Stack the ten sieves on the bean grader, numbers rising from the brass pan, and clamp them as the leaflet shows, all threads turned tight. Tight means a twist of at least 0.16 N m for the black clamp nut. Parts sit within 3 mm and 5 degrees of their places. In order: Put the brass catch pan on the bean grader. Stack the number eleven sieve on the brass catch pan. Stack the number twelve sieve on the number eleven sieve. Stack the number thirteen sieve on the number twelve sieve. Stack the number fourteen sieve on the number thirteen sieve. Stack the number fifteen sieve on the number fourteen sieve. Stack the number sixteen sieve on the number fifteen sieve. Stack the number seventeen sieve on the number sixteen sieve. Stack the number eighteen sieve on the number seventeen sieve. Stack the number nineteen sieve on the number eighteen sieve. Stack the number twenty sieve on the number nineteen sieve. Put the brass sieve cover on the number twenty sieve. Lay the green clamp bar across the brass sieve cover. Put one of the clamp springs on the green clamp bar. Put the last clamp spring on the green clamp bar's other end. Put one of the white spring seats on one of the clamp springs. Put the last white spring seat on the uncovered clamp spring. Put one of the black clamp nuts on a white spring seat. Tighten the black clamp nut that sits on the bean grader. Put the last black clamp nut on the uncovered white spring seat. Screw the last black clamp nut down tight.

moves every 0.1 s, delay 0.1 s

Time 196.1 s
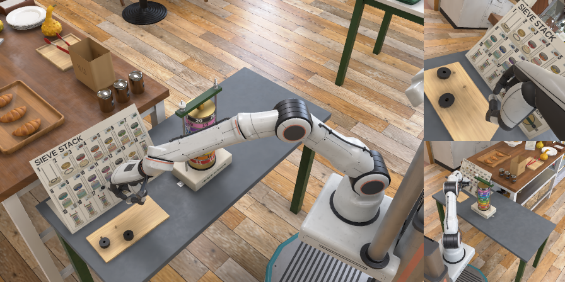C546 R427811473499600500407499537006t524548654i526586656m509564589r485561579l469560572e557708467

R523452520500504499500
R523453520500504499500
R523453520500504499500
R523453519500504499500
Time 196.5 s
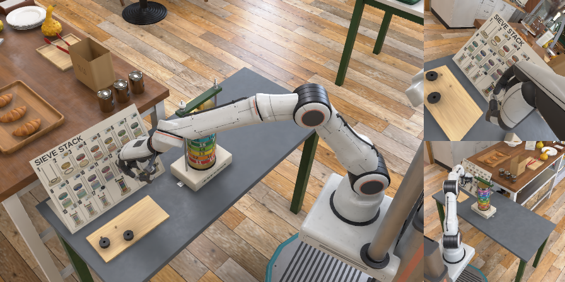C546 R436791482499600500410499543006t524548654i526586656m509564589r485561579l469560572e568697470

R522452519500504499500
R522452519500504498500
R522453518500505498500
R521453519500505499500
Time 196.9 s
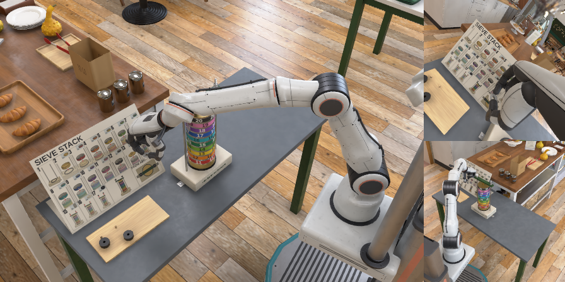C546 R444770490499600500412499548006t524548654i526586656m509564589r485561579l469560572e579690471

R521451519500504499500
R520452519500504499500
R521454519500505499500
R522455520501505499500
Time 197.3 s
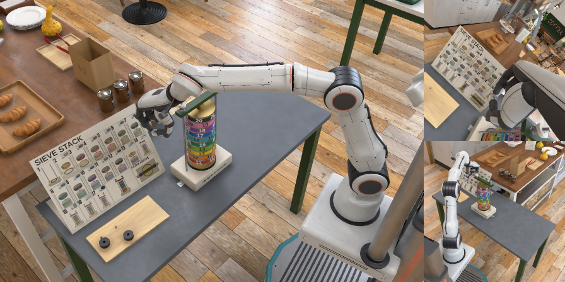C546 R453750498499600499416499554006t524548654i526586656m509564589r485561579l469560572e587686472

R523456523501505499500
R525460524500504499500
R526467524500504499500
R528473526500503499500
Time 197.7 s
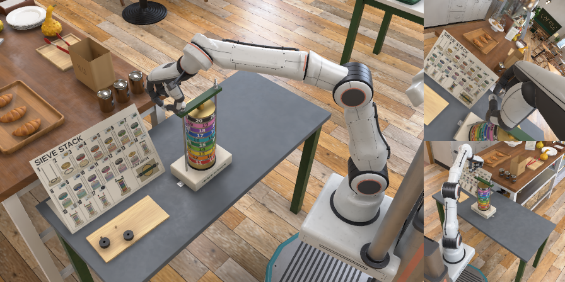C546 R462732507499600500420499560006t524548654i526586656m509564589r485561579l469560572e593683473

R530480527500503499500
R534487531500503499500
R539491534500503499500
R542496535
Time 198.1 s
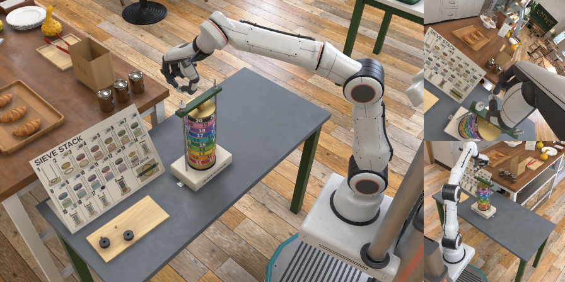C546 R474724519499600500423500564006t524548654i526586656m509564589r485561579l469560572e601681474

R543500535501502499500t501506498r500501500
R542502534501502499500
R540503532500502500500
R534504527500502500500
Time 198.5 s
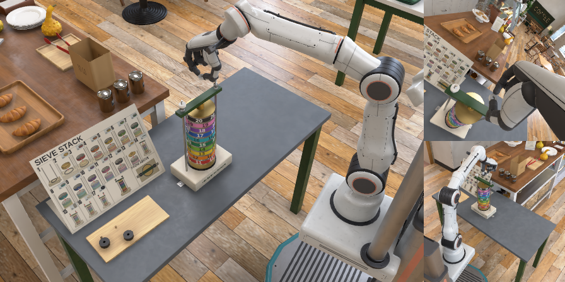C546 R492723535500600500425500566006t525548654i526586656m509564589r486561579l469560572e612679473

R526505520
R515506511501501499500
R507507504
R503505500
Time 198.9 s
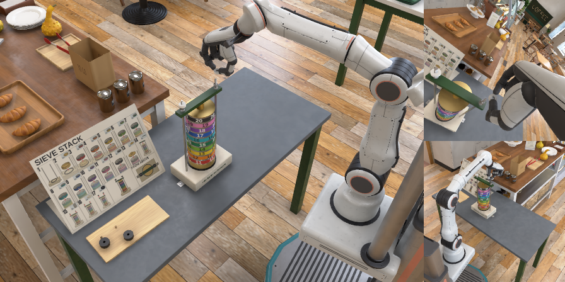C546 R503726544499600499426500568006t525548655i526585656m509564589r486561579l469560572e618678471

hold
hold
hold
R498500498499500500500
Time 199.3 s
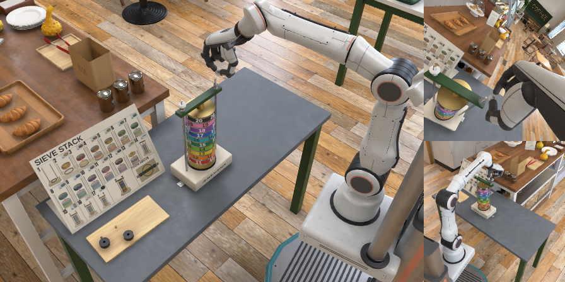C546 R504727544500600500426500568006t525548655i526585656m509564589r486561579l469560572e619678470

R496500496498500501500
R495500495498500501500
R496500495498500501500
R498502497499500501500
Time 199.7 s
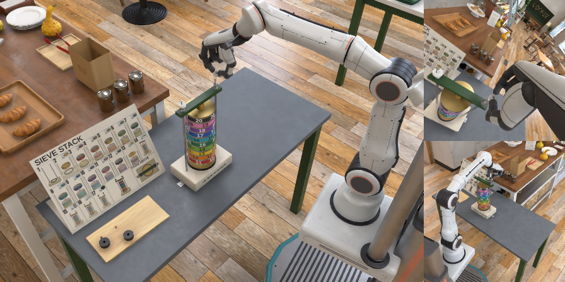C546 R502727542499600497427501568006t525548655i526585656m509564589r486561579l469560572e618678471

R500504499
R501504500
R501504500
R501504500
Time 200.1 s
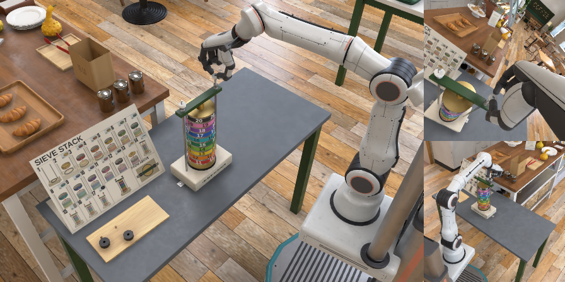C546 R501729542498600497426501568006t525548655i526585656m509564589r486561579l469560572e618678471

R501504500
R501504500
R501504500
hold
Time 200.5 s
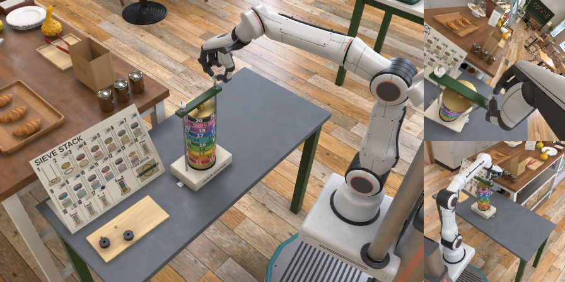C546 R501731542498600497427501568006t525548655i526585656m509564589r486561579l469560572e618678471

hold
hold
R501503500
R501506500
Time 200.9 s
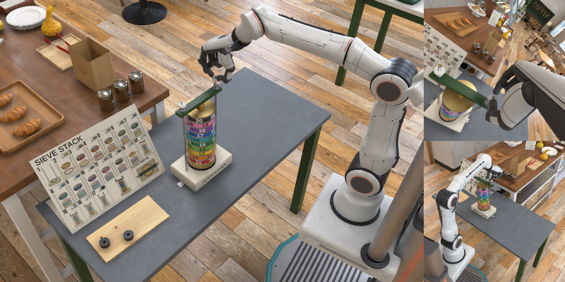C546 R501732542498600497427501568006t525548655i526585656m509564589r486561579l469560572e618678471

R501508500
R501508500
R501507500
R501504500t501504499i500495498
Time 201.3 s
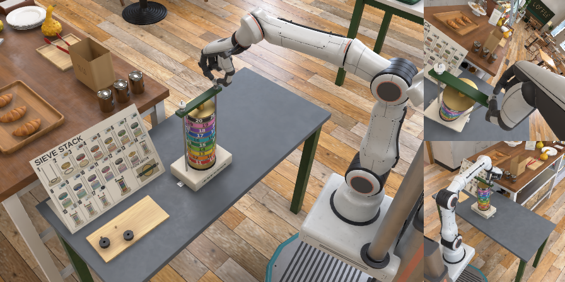C546 R501735542498600497427501568006t525548655i526585656m509564589r486561579l469560572e618678471

Rt500502499i500498499
R501500500500499500500t500499500i500501500
R501499500t500499500i500502500
R501498500500501500500t500498500i500503500
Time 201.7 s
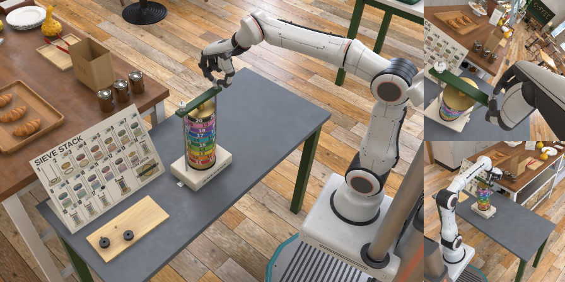C546 R501736542498600497426501567006t525547655i526586656m509564589r486561579l469560572e618678471

R501492500t500497500i500503500m500500501r500500501l500500501
R501485500t500494500i500505500m500499507r500499502l500499502
R502477500i499504500m500497510r500497509l501497507
R501473500m500497511r500498506l502495507
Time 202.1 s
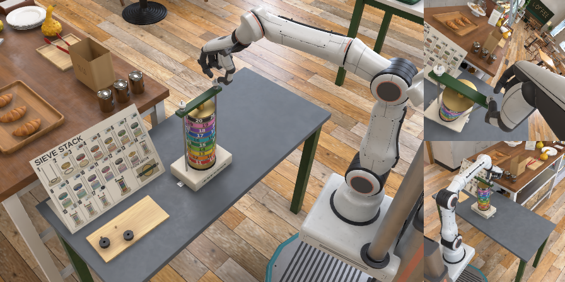C546 R501732542498600497427501568013t525543655i525590656m509563593r486560581l468559573e618678471

R501475500500500501500m499500509r500498509l501498507
R501482499m499501506r500499507l500500504
R502490499m500501504l500501504
R501496500
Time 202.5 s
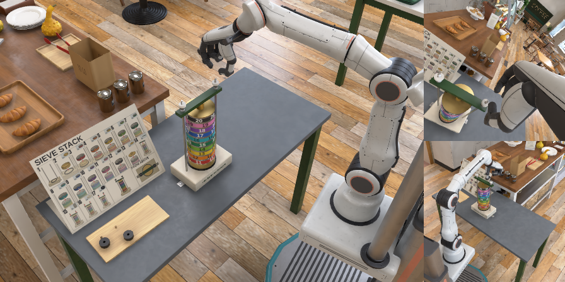C546 R501723542497600497427500568015t525541655i524592656m508562604r486557592l469556582e618678471

Rr500500501l501500502
Rl501499501
Ri500500501l501499501
Rt500496505i499506508m499500506
Rt500482517i497523519m498502527
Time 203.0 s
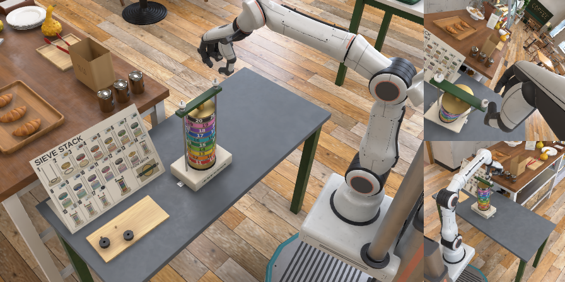C546 R501723542497600497427500568016t525540655i524593657m509562605r486557594l470555584e617678471

Rt498461522i504542520m497531559
Rt500455515i507542512m498577564
Rt499464504i506528502m501575543
Rt498482498i507513498m502550512
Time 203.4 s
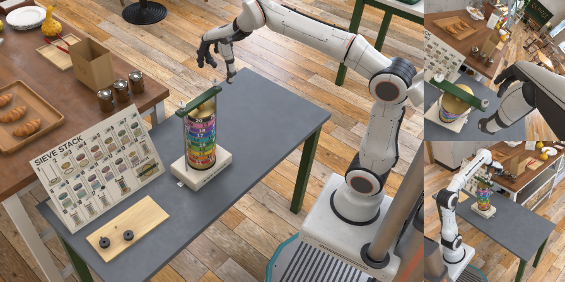C546 R501723542497600497427500568106t524498677i528640679m506611674r486557594l470555584e617678471

Rt497492498i505506498m503523500
Rt498496499
hold
Rm500502500
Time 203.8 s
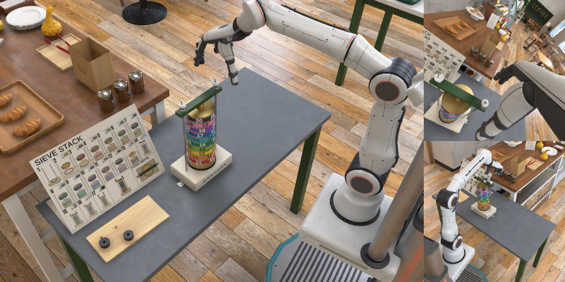C546 R501723542497600497427500568136t521484675i534649677m509648678r486557594l470555584e617678471

hold
R500500499t500503501i500493501m500497500
R495502494500497500500t500508501i500487501m500491500
R488505488500495500500t500511501i500484501m500488500
R480509481501492500500t500511500i500487500m500488500
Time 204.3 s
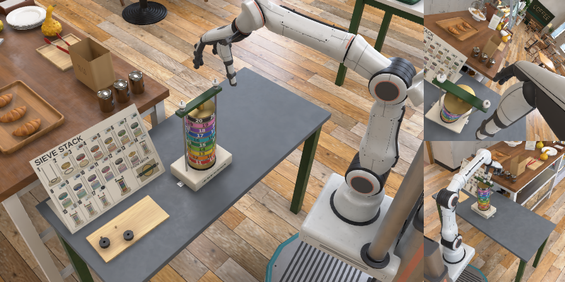C546 R499723540498600497425500566130t521490676i534638678m509643678r486557594l470555584e617678471

R473512474501489500500t500512500i500487500m500488500
R468514469500488500500t500513500i500487500m500488500
R466514468500487500500t500514500i500487500m500488500
R465514467500486501500t500513500i500487500m500488500
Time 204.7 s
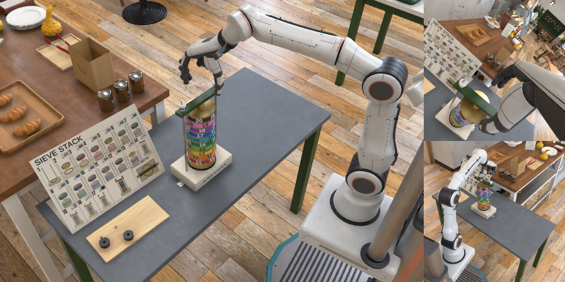C546 R487729529499600498415500553098t521505676i534621678m509627678r486557594l470555584e613679473

R465515466500486501500t500512500i500488500m500488500
R465516466499487501500t500511500i500488500m500488500
R466517466499487501500t500510500i500488500m500488500
R469519468500487501500t500510500i500495500m500488500
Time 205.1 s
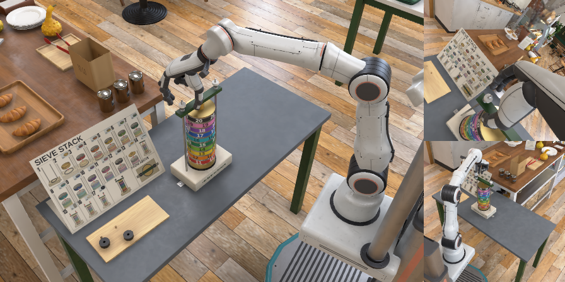C546 R472736514501600498406501535068t521520676i534606678m509612678r486557594l470555584e604681475

R471521468500486502500t500510500i500496500m500489500
R474523470499487502500t500509500m500495500
R476525470499487501500t500503500m500497500
R478529470499487501500t500503500
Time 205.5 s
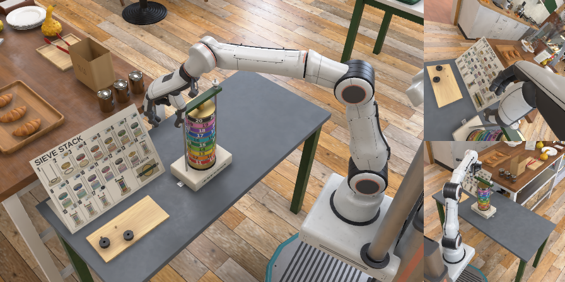C546 R459746500501600499401501515048t521532676i534600678m509601678r486557594l470555584e595683475

R479533469499487502500i500498500m500497500
R482535470500488502500t500501500i500499500m500499500
R483536471500488501500t500502500i500499500m500499500
R483537471499487501500t500501500i500501500m500501500
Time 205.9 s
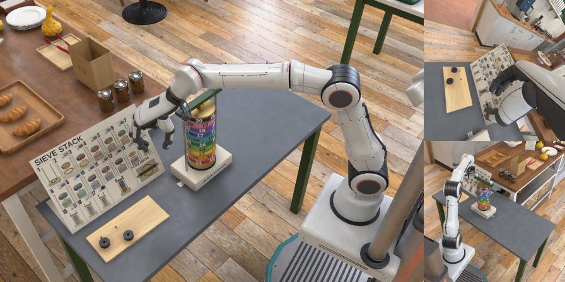C546 R450760486501600499400501496045t521533677i534599678m509599678r486557594l470555584e586687475

R484536472499488501500
R484537472499488502500
R484537470499488502500t500499500
R484536471500488501500
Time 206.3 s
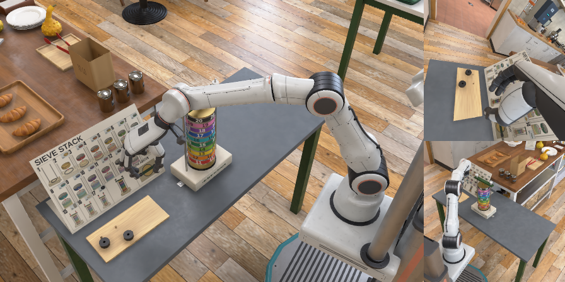C546 R443777473501600499403501477045t521534677i534600678m509600678r486557594l470555584e576692474

R483536470500488501500
R483536470499488501500
R483535469499487502500
R483534469499487502500
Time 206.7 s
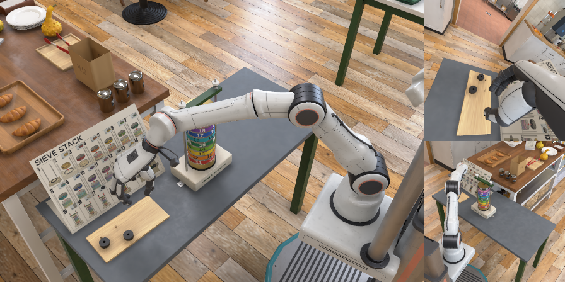C546 R435793460502600500409502459045t521533677i534600678m509600678r486557594l470555584e564700472

R483534468499487501500
R486533472499489501500
R489531478499491502500
R493526486499494502500
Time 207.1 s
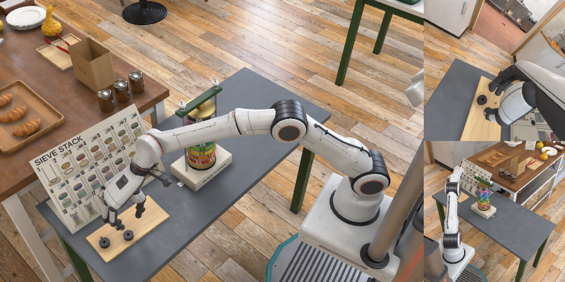C546 R429808447502600500418502443046t521533677i534600678m509600678r486557594l470555584e553712469

R496519493499497501500
R499509498499499501500
hold
hold
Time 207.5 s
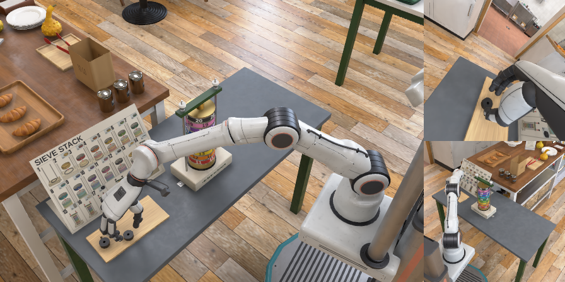C546 R427815444501600500420501439046t521533677i534600678m509600678r486557594l470555584e549719468

hold
hold
R502507502
R502515503
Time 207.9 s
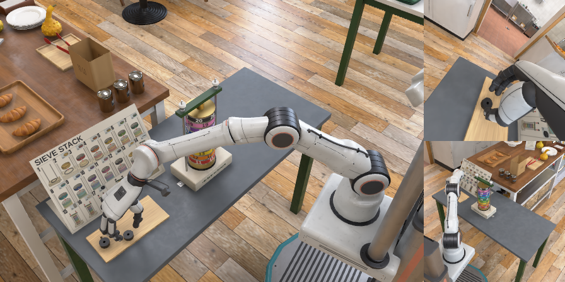C546 R427815444500600500420500440046t521533677i534600678m509600678r486557594l470555584e549718468

R502519503
R501516501t500503500i500498500m500497500
R502510500t500508500i500492500m500492500
R501503500t500504500i500496500m500497500
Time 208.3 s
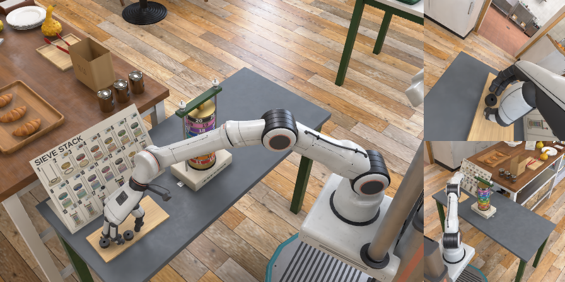C546 R427823445501600500420500440043t521534677i534599678m509598678r486557594l470555584e547721469

R501499501t500504499m500498499r500500499l500500499
Rt500501500i500498500m500498500r500500501l500500501
Rt500503500i500496500m500496500
Rr500500501l501500501
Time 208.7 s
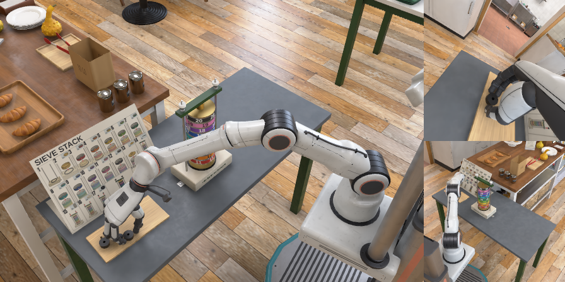C546 R427824445500600500420500440033t521539676i534594678m509593678r486557594l469555584e547721469

Rt500504500i500495500m500496500
Rt500501500i500499500m500499500r500500499
R501497500t500506499i499498499m500498499r500500497l500501498
R502490500t501511497i499496498m500496498r500500496l501500496
R502480502t501512497m500495498r500500496
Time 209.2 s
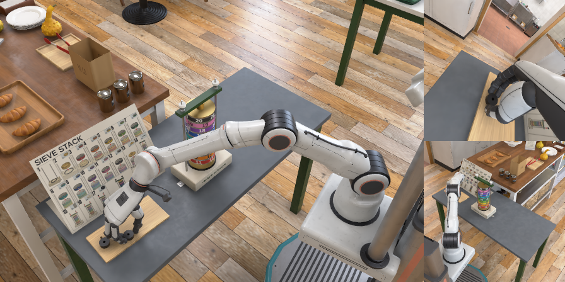C546 R427823445500600500420500440029t521541677i534591678m509591678r486557593l470556584e547721469

R505469508t501512497i499494499m500494498r500500496l501501496
R508462516r500500496l501501496
R511457523r500500496
R514455529r500501496l500501497
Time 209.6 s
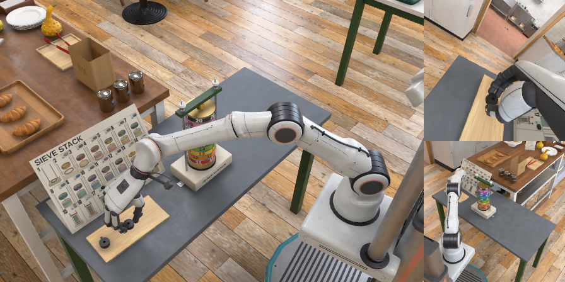C546 R429810449500600500420499440027t522542676i533591678m509591678r486557588l470557579e551715470

R515456532r500501496l500501497
R515456532
R516456532501501499500r499501496l500501497
R516454532
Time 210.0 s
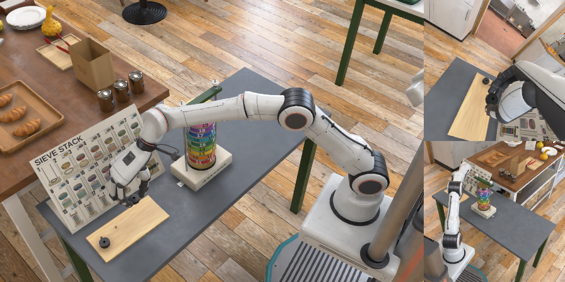C546 R434791463499600500420499440027t522542676i533591678m509591678r486558583l470558575e559706475

R516455530500501499500
R516454530500502499500r500502498l500501498
R516453530500502499500
R516454530500502499500
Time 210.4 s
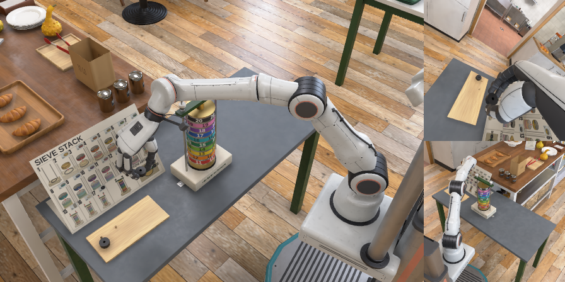C546 R441771476499600500418499442027t522542676i533591678m509591678r486559580l469559573e566700479

R517455531500503499500r499502499
R517455530500503499500
R517455530500504499500
R517455530500504498500
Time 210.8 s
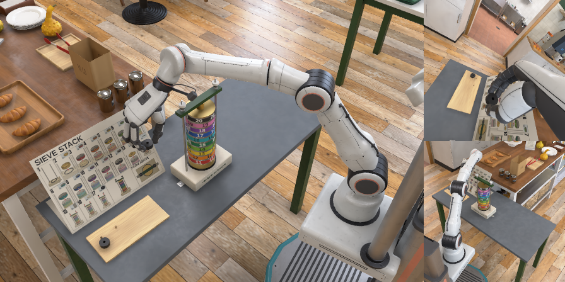C546 R447752489499600500416499446027t522542676i533591678m509591678r485561579l469559572e572696482

R518455530500504499500
R518456529501505499500
R519459528500505499500
R521464527500504499500
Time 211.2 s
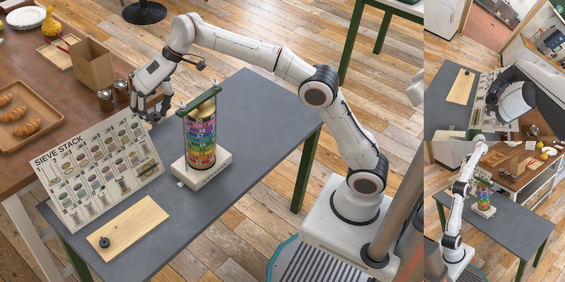C546 R454733502499600500412499452027t522542676i533591678m509591678r485561579l469559572e575695486

R525471527500503499500
R529476526
R530484522
R528491517
